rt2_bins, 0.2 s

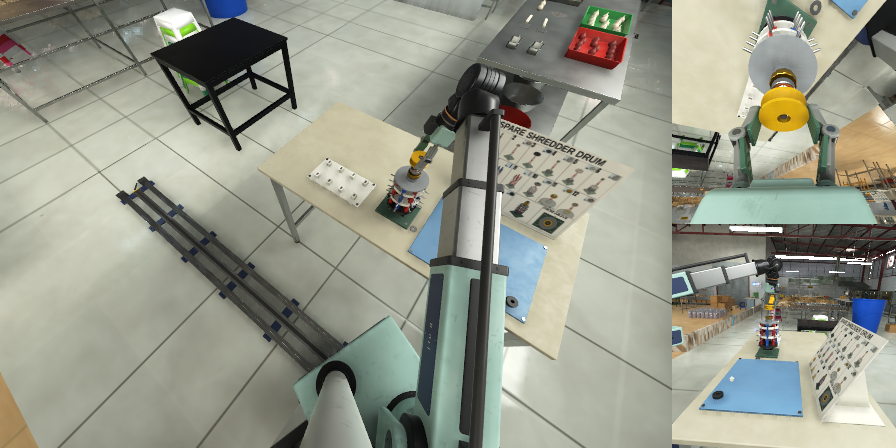R 477 527 282, -21 16 -96, -63 -77 0, 57. Base. Camera -10 226 783, 26 42 -87, 85 -53 0

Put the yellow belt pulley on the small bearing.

0 128 128 121 128 128 128 129 128 128 128
